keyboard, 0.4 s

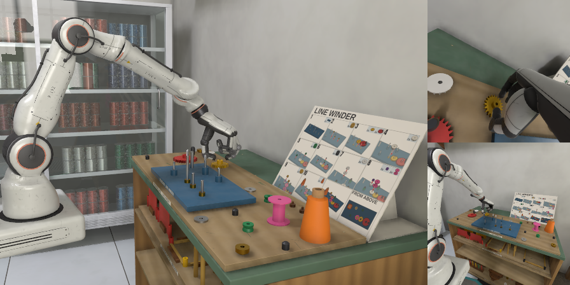R 32 352 1391, 0 100 -1, 100 0 9, 17, tips 24 39 155, 24 94 156, 9 61 105, -14 57 94, -30 55 85. Base. Camera 389, 0 20 98, 100 -2 0

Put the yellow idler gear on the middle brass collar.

> f12 s1
